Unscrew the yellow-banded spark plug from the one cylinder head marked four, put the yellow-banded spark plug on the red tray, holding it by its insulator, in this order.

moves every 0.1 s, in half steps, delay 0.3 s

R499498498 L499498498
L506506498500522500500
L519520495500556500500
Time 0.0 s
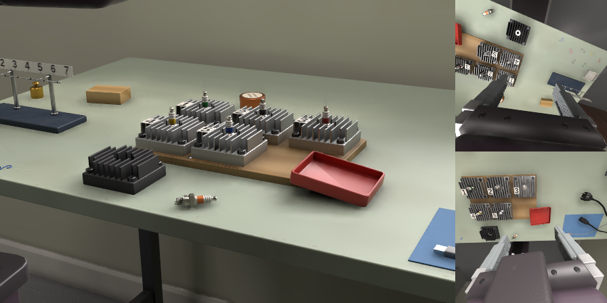C520 R529527478500600501594500466094e509412445 L452526509500600500406500535094e427412477

L529530495500584500500
L535536493500600500500
L538538493499606498500
L538540493500608497500
L533542494500608497500
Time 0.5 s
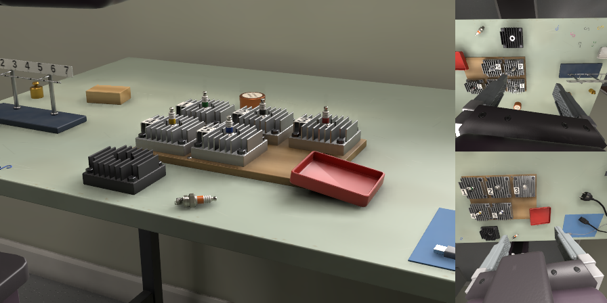C520 R529527478500600501594500466094e509412445 L456531509500600500431500572094e431415479

L532542493502610499500
L531544494500610500500
L531544494500608500500
L529546495500608497500
L526546495500610497500
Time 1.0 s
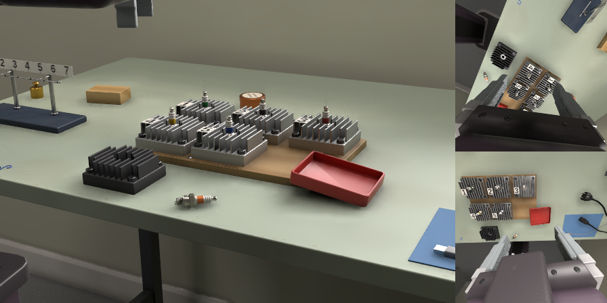C520 R529527478500600501594500466094e509412445 L466543507500600500523500597094e440425482

L522548496500610497500
L519550495500608497500
L516552498502608499500
L513552497502608499500
L509548498500602497500
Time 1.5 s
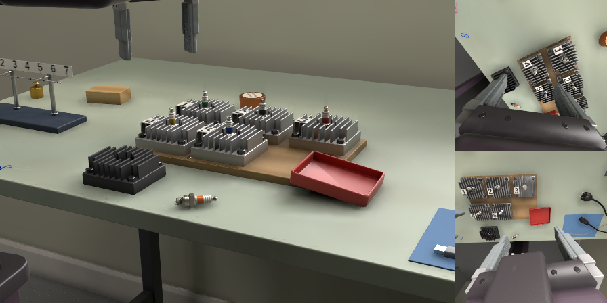C520 R529527478500600501594500466094e509412445 L474555506500600499594501533094e448436483

L504544499499590498500
L500530500502562499500
L499512498502528499500
hold
hold
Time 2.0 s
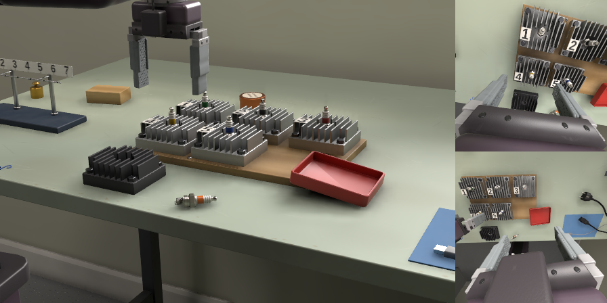C520 R529527478500600501594500466094e509412445 L477569506499600499585500448094e452449485

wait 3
L496496498
hold
L496498498
hold
hold
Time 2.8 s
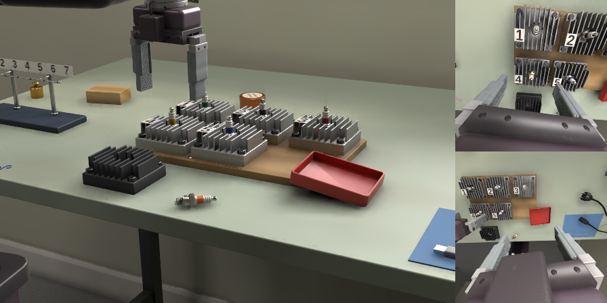C520 R529527479500600501594500466094e509412445 L477569506500600500582500442094e453450485

L499514498500500500460
L499532498500500500460
L498540497500500500460
L499536498502500499462
L499528498
L499520498
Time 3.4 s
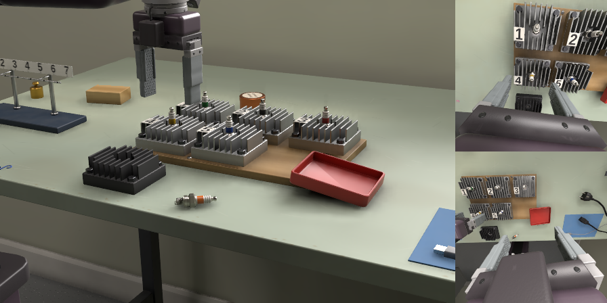C520 R529527478500600501594500466094e509412445 L476573506499600500582500442062e453453486

hold
hold
L497498500
L497498500499500498476
hold
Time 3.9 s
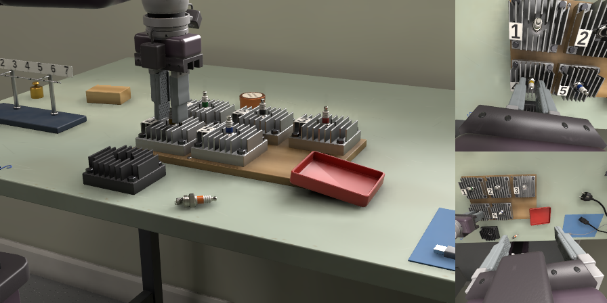C520 R529527478500600501594500466094e509412445 L477580505500600500582501442024e454459486

L499498498500500500500
hold
L497498500500494500500
L497498500500454500500
L497498500500412500500
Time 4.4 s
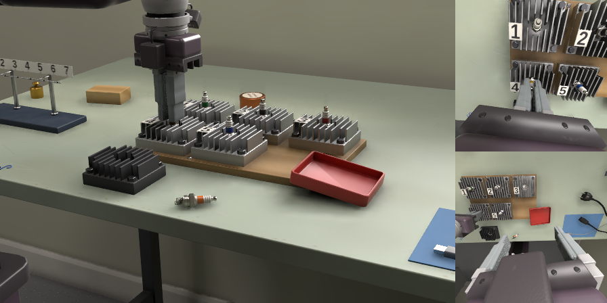C520 R529527478500600501594500466094e509412445 L477579505500600500582500442010e454459487

L497498500501390502500
L497498500501386502500
L496498498500386500500
L496498498500386500500
L496498498500386500500
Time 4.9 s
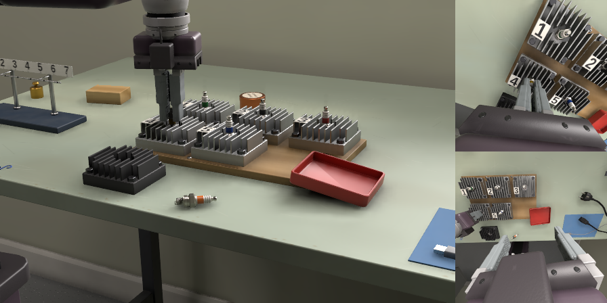C520 R529527478500600501594500466094e509412445 L477579505500600500600500491010e454459487

L496498498501386502500
L496498498500386503500
L496498498498386501500
L496498498500386500500
L498498497500386500500
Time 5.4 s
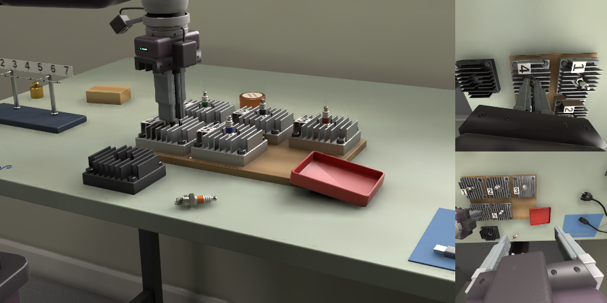C520 R529527479500600501594500466094e509412445 L477579506500600500559500581010e454459486

L498498497500386500500
L499498498500384500500
L499498498500384500500
L499498498500386500500
L497498500500386500500
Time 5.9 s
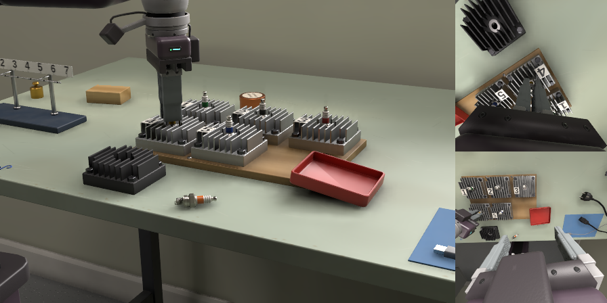C520 R529527478500600501594500466094e509412445 L477579506500600500461500592010e454459486

L497498500500386500500
L497498500500386500500
L497498500501386502500
L496498501501386502500
L496496498502386499500
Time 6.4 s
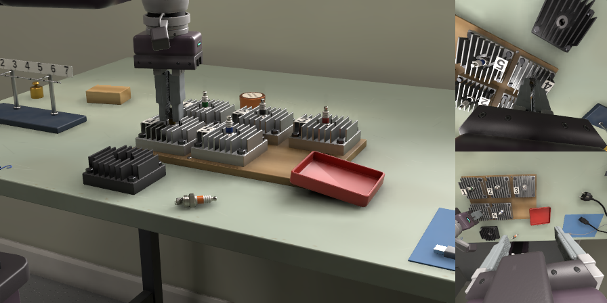C520 R529527478500600501594500466094e509412445 L477579505500600499401500513010e454459486

L496496498502386499500
L496496498501386502500
L496496498501386502500
L498494497500386500500
L498494497500386500500
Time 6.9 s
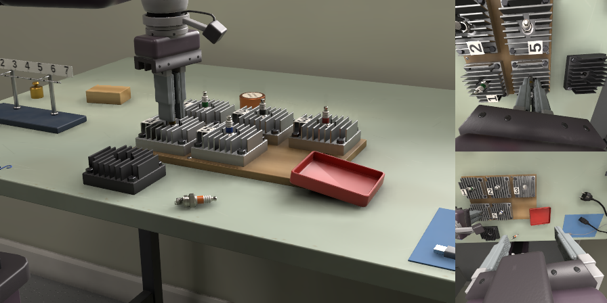C520 R529527479500600501594500466094e509412445 L477579506501600500438500421010e454459486

L498494497500392500500
L499496498500430500500
L499496498
hold
hold
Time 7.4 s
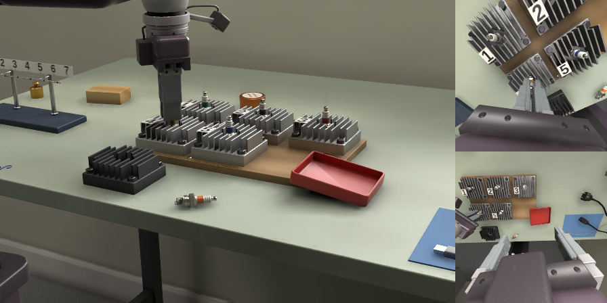C520 R529527479500600501594500466094e509412445 L477579506500600500535500406010e454459486

L497500500500504500512
L497502500502516499500
L499502498502552499500
L499500498500590500500
L499498498500610500500
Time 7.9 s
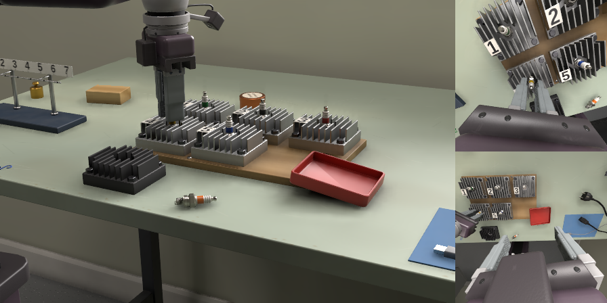C520 R529527478500600501594500466094e509412445 L477579506500600500543500410021e454459486

Re500502500 L497498500499612498500e505498506
L496498498499612498500
L496500498500612500500
L499498498500614500500
L499498498500614500500
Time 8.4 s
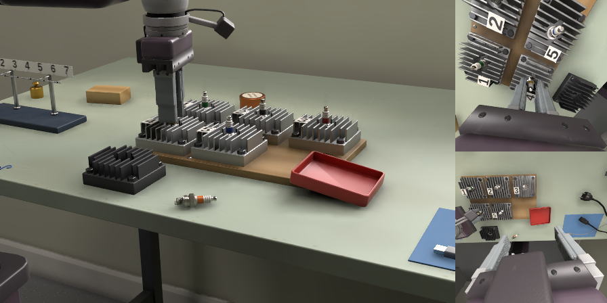C520 R529527478500600501594500466094e509412445 L477579506500600500461500408021e454459487

L499498498500614500500
L497498500500612500500
L497498500500612500500
L497498500499612498500
L499498498500614500500
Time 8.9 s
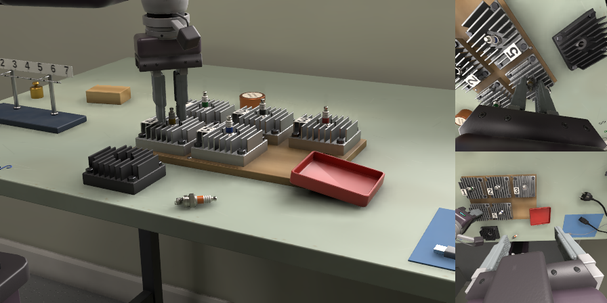C520 R529527478500600501594500466094e509412444 L477580505500600500401500486021e454459487

L499498498500614500500
L499498498500612500500
L497498500500612500500
L497498500500612500500
L499498498500614500500
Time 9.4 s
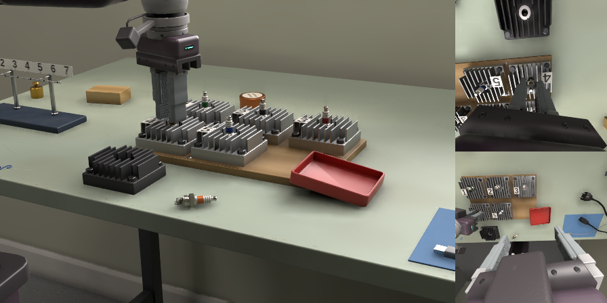C520 R529527478500600501594500466094e509412444 L477579505500600500437500578021e454459487

L499498498500614500500
L499498498500612500500
L497498500500612500500
L497500500500614500500
L497500500500614500500
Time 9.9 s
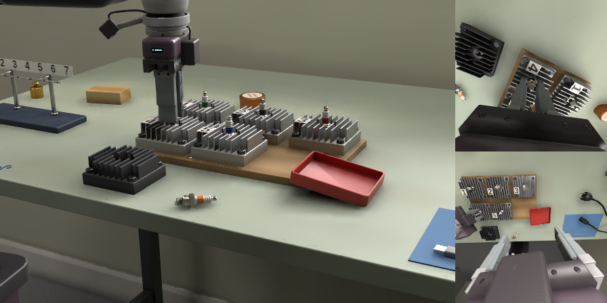C520 R529527478500600501594500466094e509412444 L477579505500600500534500594021e454459487

L499498498500612500500
L499498498499612498500
L497498500499614498500
L496498498500614500500
L499498498500604500479
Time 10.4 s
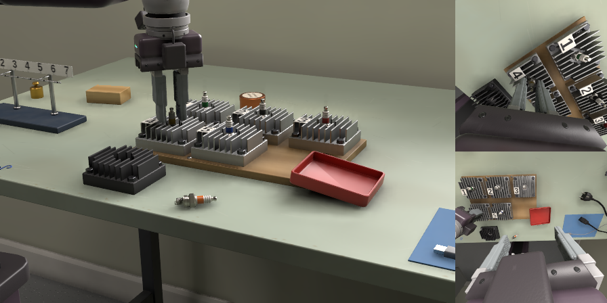C520 R529527478500600501594500466094e509412444 L477580506500600500598500520021e454459486

L499498498500562500500
L497498500499510498500
L496498498502452499500
L497498500502410499500
L499498498500392500500
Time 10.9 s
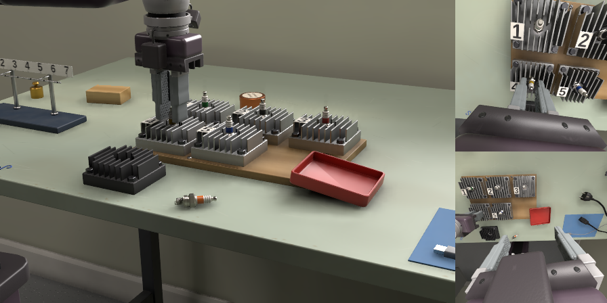C520 R529527478500600501594500466094e509412444 L477579506499600500583500444021e454459486

L497498500500388500500
L497498500501386502500
L496498498501386502500
L496498498500386500500
L496498498500386500500
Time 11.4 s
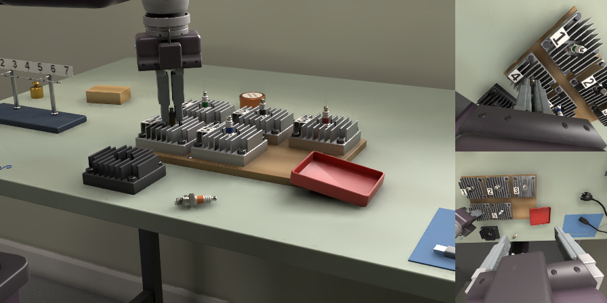C520 R529527478500600501594500466094e509412444 L477579505500600500597500525010e454459487

L496498498498386501500
L496498498500386500500
L496498498500386500500
L498498497500386500500
L498498497500386500500
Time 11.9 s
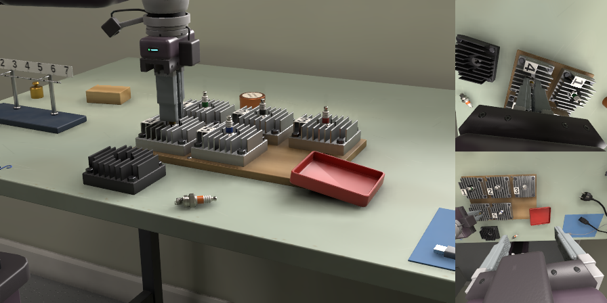C520 R529527478500600501594500466094e509412444 L477579506500600500529500596010e454459486

L499498498500388500500
L499498498500388500500
L497498500500386500500
L497498500500386500500
L497498500500386500500
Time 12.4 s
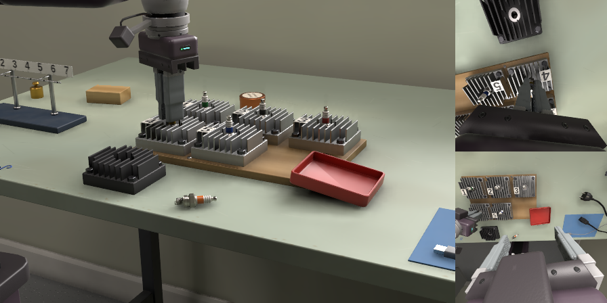C520 R529527478500600501594500466094e509412444 L477579505500600500433500574010e454459486

L497498500500386500500
L497498500500386500500
L496498498500386500500
L496496498501386502500
L496496498501386502500
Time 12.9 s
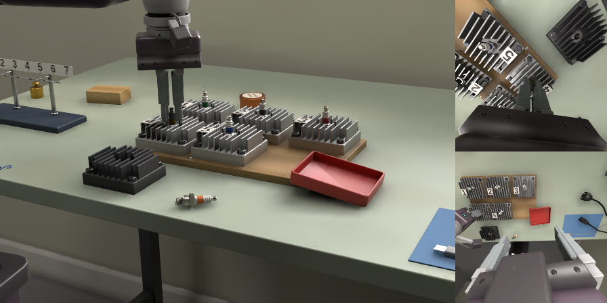C520 R529527478500600501594500466094e509412444 L477579505500600500402500480010e454459486

L496496498501388502500
L496496498502388499500
Re500502500 L496494498502386499500e504494505
L498494497500386500500
L498494497498394501500
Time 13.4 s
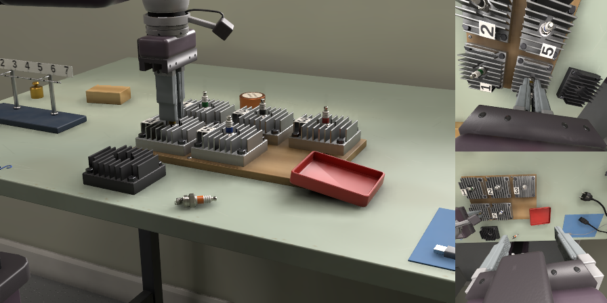C520 R529527479500600501594500466094e509412444 L477579506500600500466500406010e454459486

L499494498500432500500
hold
hold
L499496498500500500500
hold
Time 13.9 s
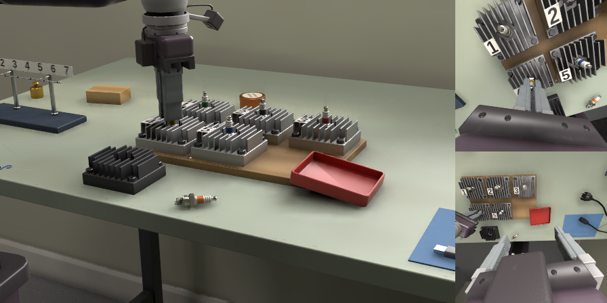C520 R529527478500600501594500466094e509412444 L476579505500600500545500411009e454458487

hold
L499498498500504500512
L499502498500516500500
L499502498500552500500
L497502500500590500500
L497500500499608498500
L496498498499612498500
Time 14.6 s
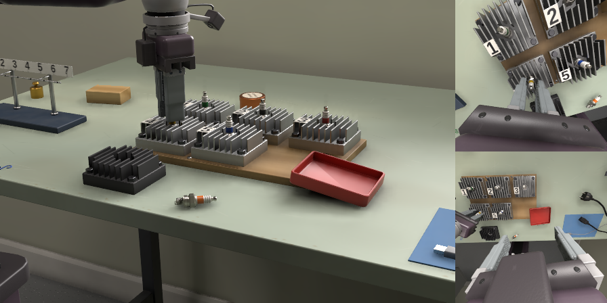C520 R529527478500600501594500466094e509412444 L477579505500600500541500409021e454459487

L496498498500614500500
L499498498500614500500
L499498498499612498500
L499498498499612498500
L497498500500614500500
